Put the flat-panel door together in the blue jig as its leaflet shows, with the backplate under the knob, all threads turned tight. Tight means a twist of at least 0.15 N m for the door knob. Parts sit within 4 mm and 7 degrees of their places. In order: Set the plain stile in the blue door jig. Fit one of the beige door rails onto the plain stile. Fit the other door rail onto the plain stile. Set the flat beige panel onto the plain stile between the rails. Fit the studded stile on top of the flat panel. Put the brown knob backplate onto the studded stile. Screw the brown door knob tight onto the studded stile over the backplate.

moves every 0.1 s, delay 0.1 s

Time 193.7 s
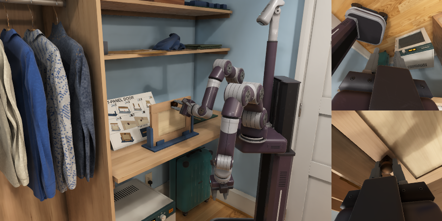C516 R510598626431500572461584463031e578542613 L558677505503594533400505494040e570557504

R501499501496500505500
R501499501500500500500
hold
hold
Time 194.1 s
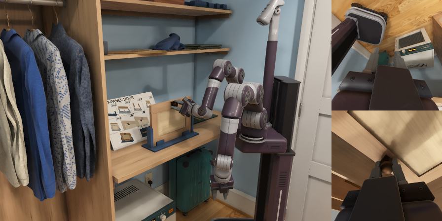C516 R510598626431500572456580459031e578542613 L558677505503594533400505494040e570557504

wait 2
R502499502
R503499503
R503499503
hold
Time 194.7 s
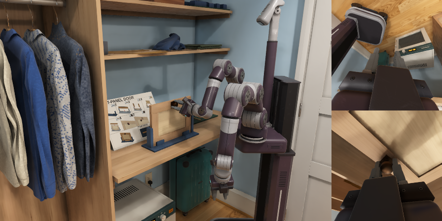C516 R511598627431500572457581459031e578542613 L558677505503594533400505494040e570557504

hold
hold
R501499501500500500519
hold
hold
